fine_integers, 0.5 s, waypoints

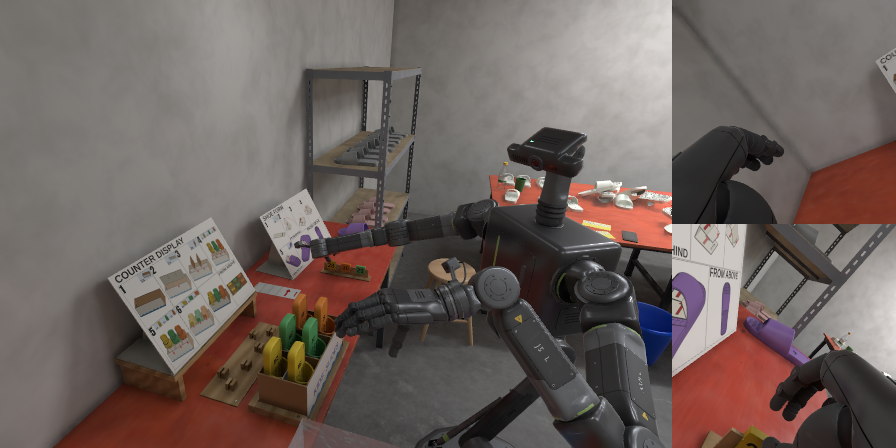R 426 -678 81, -22 -39 -89, -43 -78 45, 22, tips 16 28 124, 24 66 125, 6 65 125, -10 40 66, -21 39 60. L 531 254 426, 57 -6 -82, -82 9 -57, 96, tips 15 12 123, 21 -106 124, 4 -106 125, -13 -107 122, -28 -104 102. Base. Camera 693 761 867, -18 -90 -40, -98 19 2
42605,-67804,8134,26021,-6748,-1652,2210,1552,2796,12441,2407,6557,12541,650,6453,12522,-975,4000,6612,-2138,3943,5954,53135,25387,42579,-17820,19814,-6201,9600,1508,1202,12308,2108,-10568,12423,399,-10621,12529,-1252,-10690,12154,-2812,-10438,10221,0,0,0

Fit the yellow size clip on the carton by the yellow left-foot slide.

42583,-67784,8186,26020,-6748,-1654,1715,1525,3073,12416,2383,6343,12520,650,6379,12502,-1009,4005,6642,-2139,3843,5953,53137,25387,42579,-17819,19814,-6199,9600,1508,1202,12308,2108,-10566,12423,399,-10619,12530,-1251,-10691,12154,-2811,-10437,10222,4,-2,-1
